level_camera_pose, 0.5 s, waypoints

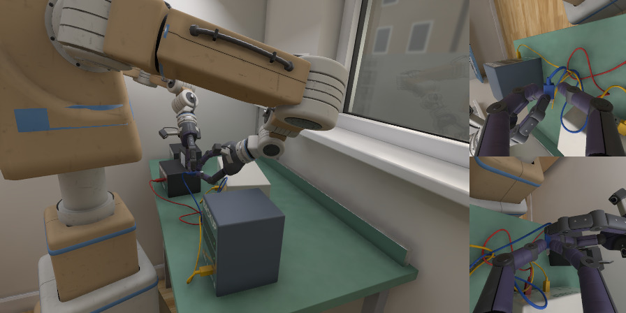R -88 292 703, -78 52 35, -15 -70 70, 2, tips 0 -10 145, 0 9 146. L -111 291 712, 20 71 -68, -20 70 68, 27, tips 0 23 146, 0 -21 146. Base. Camera 446, 1 33 95, 100 -4 0
R478573426422552535485430570002t500500500i500500500 L472573428520571432480570568027t500500500i500500500 B500500500

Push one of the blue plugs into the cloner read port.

R478573426422552535485430570000t500520489i500471483 L472573427520571432480570568017t500494500i500504501
